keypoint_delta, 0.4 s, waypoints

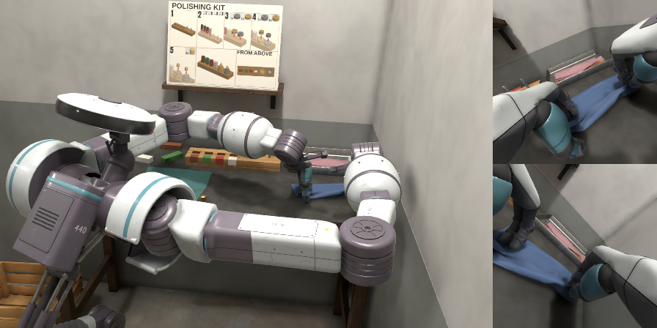R 406 735 1405, 23 95 22, 7 -24 97, 0, tips 22 54 154, 31 70 156, 6 59 154. L 227 758 1399, 20 98 -2, -12 1 -99, 58, tips 21 -19 153, 30 -96 154, 6 -97 155. Base. Camera 1582, 1 43 91, 100 -3 0

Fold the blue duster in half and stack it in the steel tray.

R501499501499502496499500505t500512496i499487495m500497499 L498502492501501506499500497t500500500i500500500m500503500 B500500500
